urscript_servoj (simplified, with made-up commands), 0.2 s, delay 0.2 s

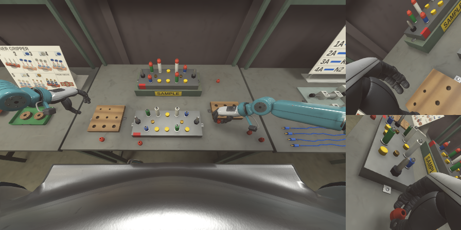R joints 64 64 -100 101 94 -25 -39, 390 -258 66, 0 0 -100, 46 89 0, 16, tips 15 30 124, 24 61 125, 6 61 125. L joints 42 91 -62 115 68 -33 21, 402 420 192, 0 0 -100, -97 23 0, 45, tips 15 -16 124, 24 -77 125, 7 -77 125. Torso joints 445. Base. Head 0 60. Camera 97 0 635, 50 0 -87, 0 -100 0
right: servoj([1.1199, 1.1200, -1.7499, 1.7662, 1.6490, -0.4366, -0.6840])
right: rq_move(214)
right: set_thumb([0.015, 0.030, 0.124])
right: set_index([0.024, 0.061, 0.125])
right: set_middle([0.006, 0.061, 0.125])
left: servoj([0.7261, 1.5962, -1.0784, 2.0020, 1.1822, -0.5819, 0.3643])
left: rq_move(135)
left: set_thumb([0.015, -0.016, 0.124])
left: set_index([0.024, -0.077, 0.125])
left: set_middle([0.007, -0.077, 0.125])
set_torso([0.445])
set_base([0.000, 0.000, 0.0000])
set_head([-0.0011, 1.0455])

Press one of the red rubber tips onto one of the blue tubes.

right: servoj([1.1768, 1.0329, -1.6596, 1.9978, 0.9473, -0.6311, 0.3389])
right: rq_move(255)
right: set_thumb([0.017, 0.050, 0.117])
right: set_index([0.022, 0.050, 0.122])
right: set_middle([0.006, 0.052, 0.121])
left: servoj([0.7262, 1.5955, -1.0783, 2.0012, 1.1825, -0.5824, 0.3636])
left: rq_move(136)
left: set_thumb([0.015, -0.017, 0.124])
left: set_middle([0.006, -0.077, 0.125])
